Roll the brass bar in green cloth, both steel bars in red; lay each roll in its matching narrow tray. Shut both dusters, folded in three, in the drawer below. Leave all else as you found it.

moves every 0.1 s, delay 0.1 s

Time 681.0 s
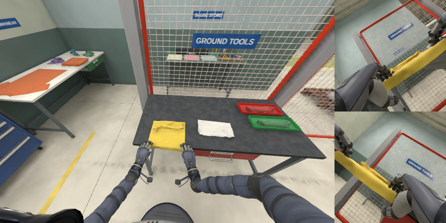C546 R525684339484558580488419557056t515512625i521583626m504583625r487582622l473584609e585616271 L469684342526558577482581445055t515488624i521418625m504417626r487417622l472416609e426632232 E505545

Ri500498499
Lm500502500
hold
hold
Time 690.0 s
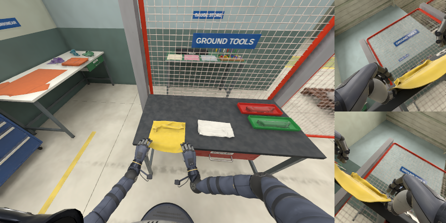C546 R524673338483544588491410543018t515530624i521564625m504563625r487564622l473565610e586616270 L469673345528547583485588455018t515470624i521438626m504437625r488436622l473434609e425632232 E505545

R500502499t500504500i500496500m500495500r500495500l500494500 L500502499i500506500m500505500r500506500l500505500
R500502500t500504500m500495500r500494500l500494500 L500502499t500497500i500506500m500505500r500506500l500505500
R500502500t500505500i500496500m500495500r500494500l500494500 L500502499t500496500i500506499m500505500r500506500l500505500
R500502499t500505500i500496500m500495500r500494500l500494500 L500502499i500506499m500505500r500506500l500505500
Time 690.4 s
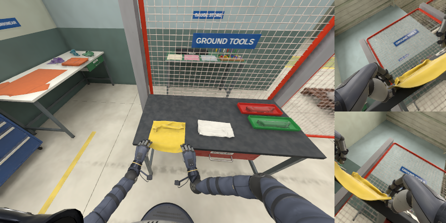C546 R524674338483544588491410543009t515535624i521560625m504558625r487558622l473559610e586616270 L469674344528547583485588455008t515467624i521444626m504442625r488443622l472440609e425632232 E505545

R499502499t500505500i500496500m500495500r500494500l500494500 Lt500496500i500506499m500505500r500506500l500505500
Rt500505500i500496500m500495500r500494500l500494500 L500501500t500496500i500504500m500505500r500506500l500505500
R500501500t500505500i500496500m500495500r500494500l500495499 Lt500496500i500504500m500505500r500505499l500505500
Rt500506500i500495500m500495500 Lt500495500i500504499m500505500l500506500
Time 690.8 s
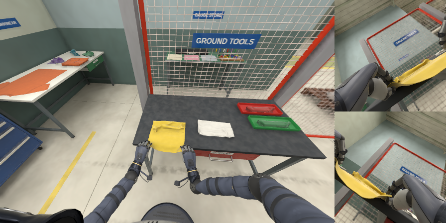C546 R524675337483544588491410543000t515539625i521556625m504553626r487551622l472552610e585616270 L469675344528547583485588455001t515464624i521449625m504447626r488449622l472445609e425632233 E505545

Rt500507499i500494499m500494499 Lt500493500m500505500
Rt500503499i500493499 Lt501490497i499505498m500503498r500501500
Ri500493498 Lt502475491i498512495m500508496
Rt500506498i499495499m500496498 Lt504463482i497518491m501511494
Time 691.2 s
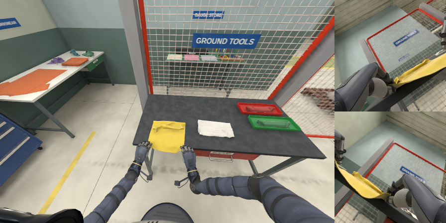C546 R524675337483544588491410543000t515539626i522554626m504551627r487547622l473549609e585616270 L469675344528547583485588455000t515464626i522451625m504451626r488453621l472451609e425632233 E505545

Rt501519494i499492497m500494497 Lt505460480i497520490m501511495
R500497500499500500500t503532487i498486494m501491495 L500497499
R500492501498500500500t504540479i498480490m501488493 L500492499499500500500t505464481
R501487502496500499500t504539480 L500488498497500501500
